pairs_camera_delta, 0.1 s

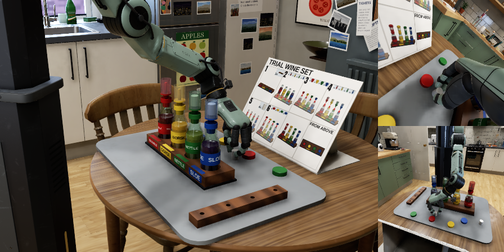R 145 72 1323, -1 94 35, 66 27 -70, 16, tips 20 36 149, 31 70 150, 8 72 150, -13 48 80. Base. Camera 576, 0 -94 -35

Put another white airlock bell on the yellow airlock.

position x=+0 y=+0 z=+0 grip=-16 thumb thumb_x=+0 thumb_y=+8 thumb_z=-1 index index_x=-1 index_y=-1 index_z=+0 middle middle_x=+0 middle_y=-4 middle_z=-1 ring ring_x=+0 ring_y=+0 ring_z=-2 | base forward=+0 left=+0 turn_left=+0.0
